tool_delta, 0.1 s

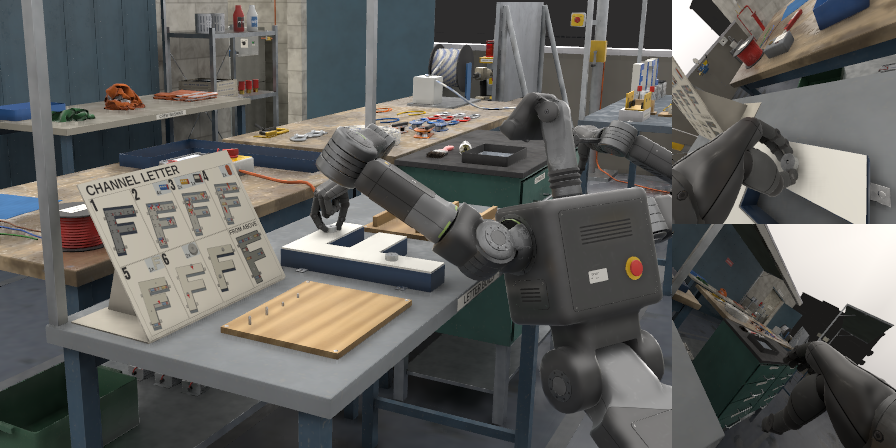R 640 406 2256, -11 77 63, -13 -64 75, 86, tips 15 -4 124, 21 98 125, 4 97 125, -13 98 122, -27 94 107. L -11 516 1944, 0 100 0, 97 0 23, 19, tips 17 -27 125, 23 -62 126, 5 -61 125, -10 -43 56, -22 -42 51. Base. Camera 566, 0 25 97, 100 -1 0

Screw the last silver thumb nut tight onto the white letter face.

R501500500500500500501t500501500i500500500m500499500r500500500l499503498 L501500503500500562485t502483495i498513496m500504498r500500500l500500500 B500500500
